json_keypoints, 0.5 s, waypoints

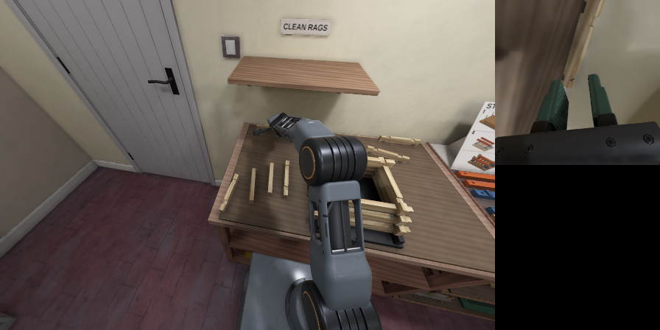R 720 183 916, 79 12 -60, 45 55 70, 28. Base. Camera 18 182 1398, 66 13 -74, 20 -98 0
{"arm": {"points": [625.3, 168.6, 988.4, 709.1, 169.7, 899.2, 730.7, 196.1, 932.5]}, "base": [0.0, 0.0, 0.000]}

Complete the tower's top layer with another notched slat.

{"arm": {"points": [723.2, 169.9, 978.5, 817.9, 182.6, 902.2, 838.1, 193.4, 943.9]}}
